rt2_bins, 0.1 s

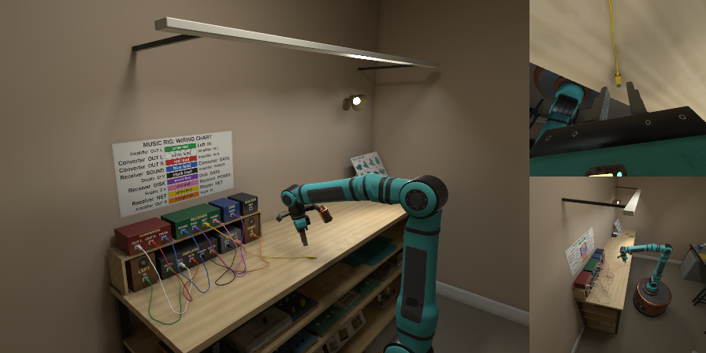R 554 -127 88, -19 -15 -97, 64 -77 0, 31. Camera -100 1122 733, 55 -80 -24, -82 -57 -1

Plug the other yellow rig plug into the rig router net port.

0 126 126 122 128 128 124 183
